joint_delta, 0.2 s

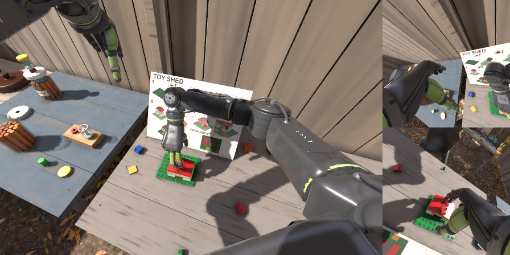R joints 67 17 -81 67 101 -98 -96, 428 -76 95, -4 -17 -98, -86 51 -5, 78, tips 15 0 124, 24 93 125, 6 94 126, -10 40 66, -22 39 59. L joints 104 24 -74 94 -111 97 -114, 528 56 432, 0 0 -100, -100 0 0, 96, tips 15 12 123, 21 -106 124, 4 -106 125, -13 -107 122, -28 -104 102. Torso joints 429. Base. Camera 98 -20 654, 62 -17 -77, -26 -96 0

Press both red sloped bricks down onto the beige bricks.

R491495498488494506490501t500500500i500500500m500500500r500500500l500500500 B500500500
